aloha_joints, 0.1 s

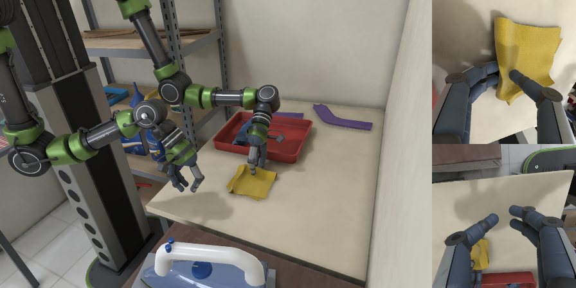R joints -30 -12 122 -19 -74 -150, 406 -72 62, 0 1 -100, -100 0 0, 15, tips 0 -17 146, 12 16 146, -12 16 147. L joints 8 10 81 60 -97 88, 527 137 5, 0 -34 -94, 1 -94 34, 14, tips 0 16 145, 12 -15 147, -12 -15 146. Torso joints 660. Base. Camera 828 -572 592, -45 72 -53, 88 47 -11
[0.132, 0.182, 1.414, 1.047, -1.689, 1.528, 0.11, 0.000, 0.016, 0.145, 0.012, -0.015, 0.147, -0.012, -0.015, 0.146, -0.527, -0.213, 2.122, -0.338, -1.293, -2.626, 0.12, 0.000, -0.017, 0.146, 0.012, 0.016, 0.146, -0.012, 0.016, 0.147, 0.660, 0.000, 0.000, 0.000]

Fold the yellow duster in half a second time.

[0.089, 0.173, 1.516, 0.956, -1.704, 1.620, 0.19, 0.000, 0.023, 0.145, 0.012, -0.022, 0.147, -0.012, -0.022, 0.146, -0.527, -0.214, 2.123, -0.338, -1.292, -2.626, 0.12, 0.000, -0.016, 0.145, 0.012, 0.016, 0.146, -0.012, 0.015, 0.147, 0.660, 0.000, 0.000, 0.000]
